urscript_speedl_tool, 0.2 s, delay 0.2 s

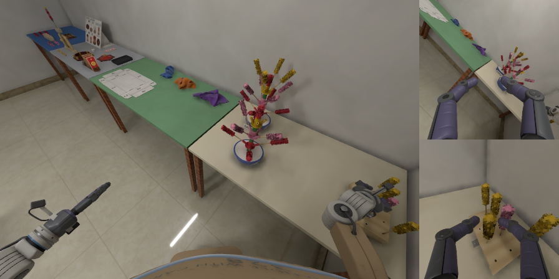R 634 594 244, 84 44 32, 35 0 -94, 33, tips 0 -26 146, 0 24 146. L -345 491 224, 44 16 88, 68 -71 -21, 41, tips 0 29 146, 0 -29 147. Base. Head -6 49. Camera 764, 0 75 66, 100 0 0

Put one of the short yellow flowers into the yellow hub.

speedl(in_tool([-0.004, 0.002, -0.001, 0.00, 0.00, 0.00]), a=5) # right
rq_move(238) # right
set_thumb([0.000, 0.019, -0.002]) # right
set_index([0.000, -0.018, 0.000]) # right
speedl(in_tool([0.000, 0.000, 0.000, 0.00, 0.00, 0.00]), a=5) # left
rq_move(172) # left
set_thumb([0.000, 0.000, 0.000]) # left
set_index([0.000, 0.000, 0.000]) # left
set_base([0.000, 0.000, 0.00])
set_head([0.00, 0.00])
